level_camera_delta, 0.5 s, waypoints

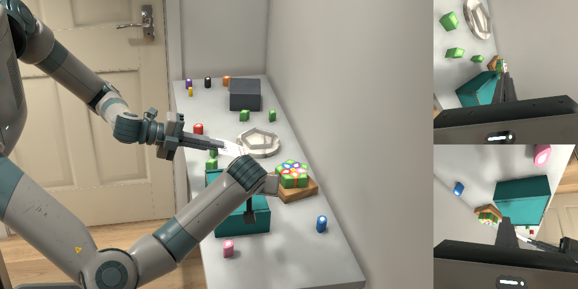R 97 867 1066, 14 71 69, -98 0 20, 0. L 4 853 1243, 95 30 10, 30 -95 3, 0. Base. Camera 1777, 0 56 83, 100 0 0

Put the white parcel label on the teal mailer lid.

R500500499500500500501 L505504387500496499499 B500500500
